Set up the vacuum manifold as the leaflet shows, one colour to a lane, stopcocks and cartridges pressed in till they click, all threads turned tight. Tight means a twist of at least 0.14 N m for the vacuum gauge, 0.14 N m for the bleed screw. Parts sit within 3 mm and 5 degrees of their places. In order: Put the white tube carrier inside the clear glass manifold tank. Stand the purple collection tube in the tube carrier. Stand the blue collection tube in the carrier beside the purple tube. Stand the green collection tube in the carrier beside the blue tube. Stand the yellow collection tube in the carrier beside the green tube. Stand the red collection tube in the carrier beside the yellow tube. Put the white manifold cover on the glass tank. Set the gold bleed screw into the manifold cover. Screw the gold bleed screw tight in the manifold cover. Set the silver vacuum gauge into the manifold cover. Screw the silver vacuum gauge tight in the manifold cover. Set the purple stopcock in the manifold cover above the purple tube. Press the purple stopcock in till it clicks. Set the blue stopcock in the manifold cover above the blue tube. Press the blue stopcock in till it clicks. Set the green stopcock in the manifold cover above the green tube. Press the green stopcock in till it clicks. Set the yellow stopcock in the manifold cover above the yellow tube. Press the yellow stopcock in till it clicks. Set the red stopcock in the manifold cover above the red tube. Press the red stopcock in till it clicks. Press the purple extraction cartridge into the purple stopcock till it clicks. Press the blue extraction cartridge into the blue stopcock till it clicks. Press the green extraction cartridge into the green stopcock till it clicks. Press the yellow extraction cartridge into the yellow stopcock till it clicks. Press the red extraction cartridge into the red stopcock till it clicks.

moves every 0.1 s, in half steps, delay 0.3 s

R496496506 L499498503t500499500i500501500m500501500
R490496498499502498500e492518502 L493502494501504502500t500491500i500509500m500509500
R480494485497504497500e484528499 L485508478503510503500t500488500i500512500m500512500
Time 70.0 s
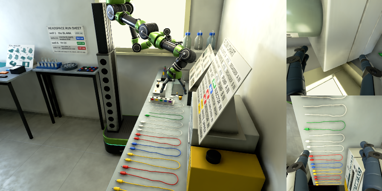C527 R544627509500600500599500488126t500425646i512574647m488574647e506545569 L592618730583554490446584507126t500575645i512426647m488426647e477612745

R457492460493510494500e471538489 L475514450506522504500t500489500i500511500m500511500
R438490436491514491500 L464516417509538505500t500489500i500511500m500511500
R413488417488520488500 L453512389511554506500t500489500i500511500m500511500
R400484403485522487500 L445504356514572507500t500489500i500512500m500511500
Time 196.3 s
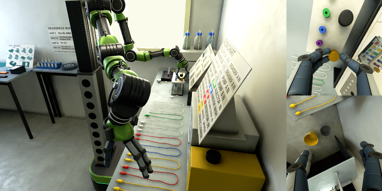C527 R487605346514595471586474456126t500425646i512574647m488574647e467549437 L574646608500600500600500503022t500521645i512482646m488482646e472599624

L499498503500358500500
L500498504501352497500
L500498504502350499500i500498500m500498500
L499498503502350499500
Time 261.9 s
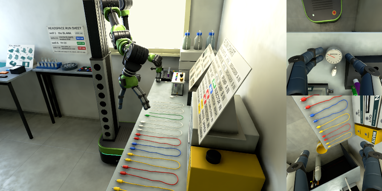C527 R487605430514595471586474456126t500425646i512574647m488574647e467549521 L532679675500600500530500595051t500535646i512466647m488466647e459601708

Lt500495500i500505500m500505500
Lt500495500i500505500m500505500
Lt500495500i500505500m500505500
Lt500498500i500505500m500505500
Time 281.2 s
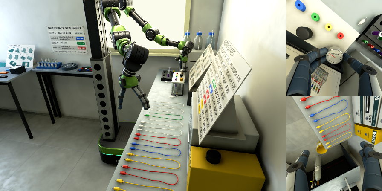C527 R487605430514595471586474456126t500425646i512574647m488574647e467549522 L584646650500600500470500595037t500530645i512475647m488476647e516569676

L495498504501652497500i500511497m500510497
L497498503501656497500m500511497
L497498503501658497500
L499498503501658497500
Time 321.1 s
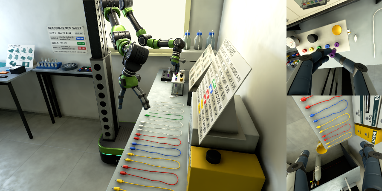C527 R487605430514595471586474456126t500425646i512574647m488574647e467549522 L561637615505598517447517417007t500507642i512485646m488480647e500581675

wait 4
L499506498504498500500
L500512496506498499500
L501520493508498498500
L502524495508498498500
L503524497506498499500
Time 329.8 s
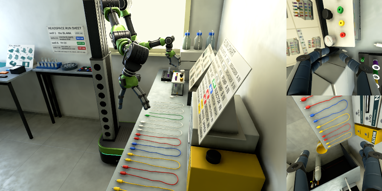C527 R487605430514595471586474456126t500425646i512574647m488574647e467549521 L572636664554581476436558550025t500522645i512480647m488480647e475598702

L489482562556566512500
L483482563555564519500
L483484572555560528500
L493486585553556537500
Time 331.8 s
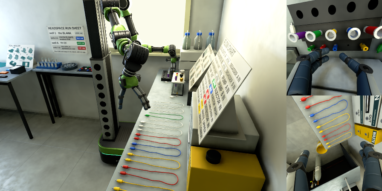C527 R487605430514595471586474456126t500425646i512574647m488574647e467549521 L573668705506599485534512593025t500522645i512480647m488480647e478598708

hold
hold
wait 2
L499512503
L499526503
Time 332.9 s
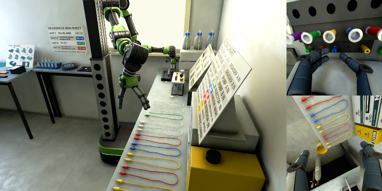C527 R486605430514595471586474456126t500425646i512574647m488574647e467549521 L573672705506599485534512593025t500522645i512480647m488480647e479597708

hold
L498500501
hold
Lt500494500i500507498
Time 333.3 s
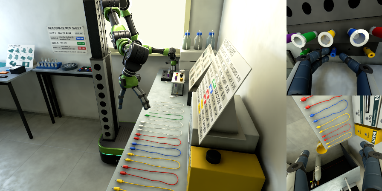C527 R486605430514595471586474456126t500425646i512574647m488574647e467549521 L573675705506599485534512593025t500522645i512480647m488480647e480597708

Lt500491498i500508498
Lt500491498i500508498
Lt500490497i500508497
Lt500491497i500508497
Lt500491497i500508497
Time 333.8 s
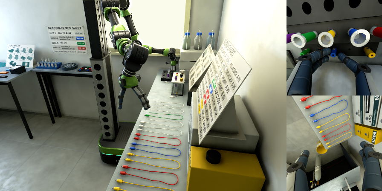C527 R487605430514595471586474456126t500425646i512574647m488574647e467549521 L573675705506599485534512593014t500514644i512486645m488480647e480597708

Lt500491496
Lt500490496i500508497
Lt500491496
Lt500492497i500509496
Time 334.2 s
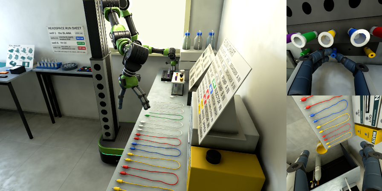C527 R487605430514595471586474456126t500425646i512574647m488574647e467549521 L573675705506599485534512593008t500509643i512487644m488480647e480597708

Lt500494497
hold
hold
L499480503
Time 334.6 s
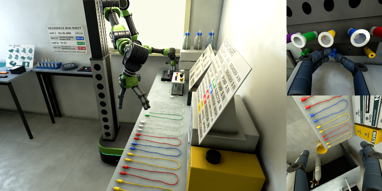C527 R487605430514595471586474456126t500425646i512574647m488574647e467549521 L573675705506599485534512593007t500507642i512486645m488480647e480597708

L498456501500496500500
L495420489500484500500
L492390473500470500500
L490368454500450500500
L487360438498436501500
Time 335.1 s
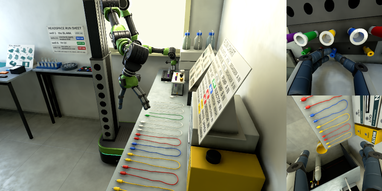C527 R487605430514595471586474456126t500425646i512574647m488574647e467549521 L573672705506599485534512593007t500507642i512486645m488480647e479597708

L482374427495426494500
L479398422488422484500
L480436419479424474500
L483468420471426467500
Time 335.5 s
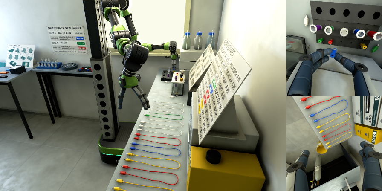C527 R486605430514595471586474456126t500425646i512574647m488574647e467549521 L572651698510599487508512599007t500507642i512486645m488480647e480597705

L489492424465428468500
L495504427461426472500
L499510430459426479500
L498512433458424486500
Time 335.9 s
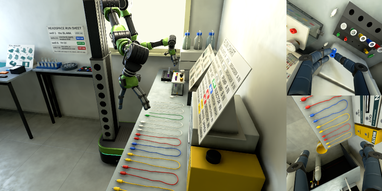C527 R487605430514595471586474456126t500425646i512574647m488574647e467549521 L570641684530594485470525592007t500507642i512486645m488480647e476598704

L493508433459422492500
L491500434459422497500
L488494435461420502500
L489490437463420506500
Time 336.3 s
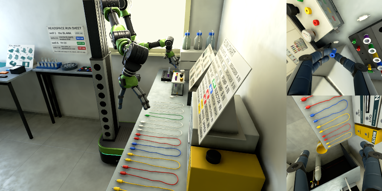C527 R486605430514595471586474456126t500425646i512574647m488574647e467549521 L570642673549586482441547566007t500507642i512486645m488480647e474598703

L489486437466420511500
L492484435468420517500
L491482429472422524500
L491482423475422531500
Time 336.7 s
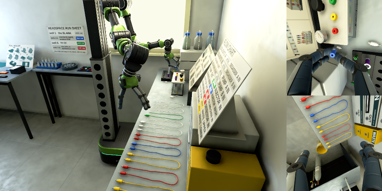C527 R487605430514595471586474456126t500425646i512574647m488574647e467549521 L569641662555582488421557524007t500507642i512486645m488480647e475598701

L491484423481424540500
L488488426487426543500
L483488431498428547500
L480488432505428548500
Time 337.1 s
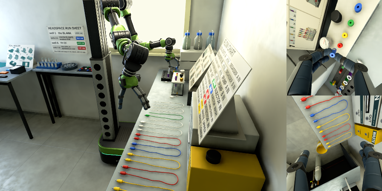C527 R487605430514595471586474456126t500425646i512574647m488574647e467549521 L568639650548588497414546479007t500507642i512486645m488480647e483595696

L479484430506426541500
L482484427506422532500
L486486427503422521500
L490492430501426511500
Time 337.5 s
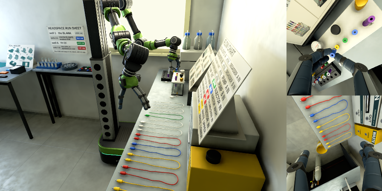C527 R487605430514595471586474456126t500425646i512574647m488574647e467549521 L566638640526596508419527448007t500507642i512486645m488480647e492590689

L492498444499440503500
L494502459497456499500
L495506476497472499500
L496508486497484499500
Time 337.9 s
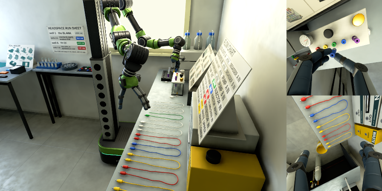C527 R487605430514595471586474456126t500425646i512574647m488574647e467549522 L563636627505598518447518417007t500507642i512486645m488480647e498584681

L496508495
L497504499499496498500
hold
hold
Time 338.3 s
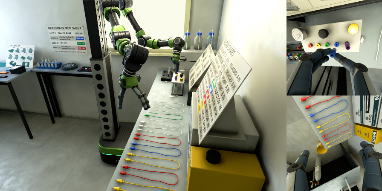C527 R487605430514595471586474456126t500425646i512574647m488574647e467549522 L563637622502598517462517409007t500507642i512486645m488480647e498584680

hold
hold
hold
hold
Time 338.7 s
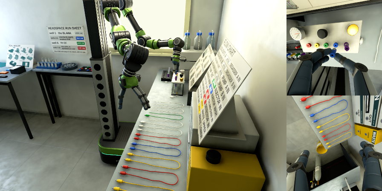C527 R487605430514595471586474456126t500425646i512574647m488574647e467549522 L563638622503598517463517409007t500507642i512486645m488480647e498584680

hold
L501504502501490502500
L504510500502482504500
L508516498503476505500
L508518498504476505500
L506518499503482503500
L502516499501488502500
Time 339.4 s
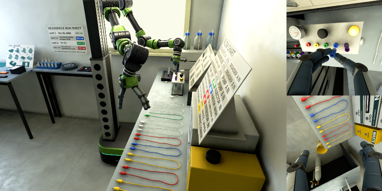C527 R487605430514595471586474456126t500425646i512574647m488574647e467549522 L564639622500598518469517406007t500507642i512486645m488480647e499583679

L498512501
L497508503
L495506504
hold
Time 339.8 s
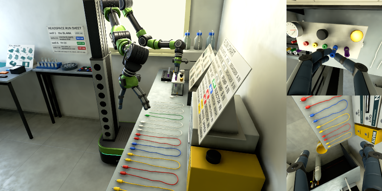C527 R487605430514595471586474456126t500425646i512574647m488574647e467549522 L565642621497598519477518404007t500507642i512486645m488480647e500582679

L497504503
L497504503
L497506503
L497506503
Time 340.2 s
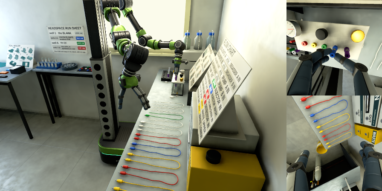C527 R487605430514595471586474456126t500425646i512574647m488574647e467549522 L564643622496598519477518404007t500507642i512486645m488480647e500583679

L499506503
L499506503
L499504503
hold
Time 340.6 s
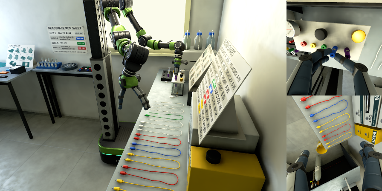C527 R487605430514595471586474456126t500425646i512574647m488574647e467549522 L564645622496598519477518404007t500507642i512486645m488480647e500583679

hold
hold
Lt500505500i500497499
hold
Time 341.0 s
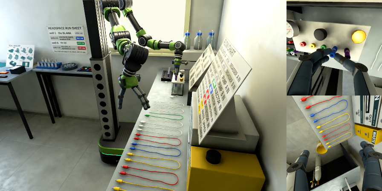C527 R486605430514595471586474456126t500425646i512574647m488574647e467549522 L564645622496598519477518404007t500507642i512486645m488480647e500583679

Lt500504499i500497499
Lt500506500i500496499
Lt500507502i500497500
Lt500507504i500498501
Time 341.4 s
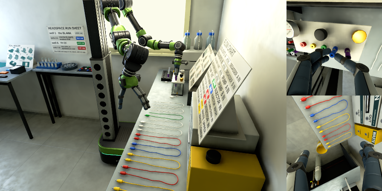C527 R487605431514595471586474456126t500425646i512574647m488574647e467549522 L564645622496598519477518404010t500509641i512483644m488480647e500583679

Lt500503503i500500501
L496502500t500501502
Lt500500502
Lt500500502
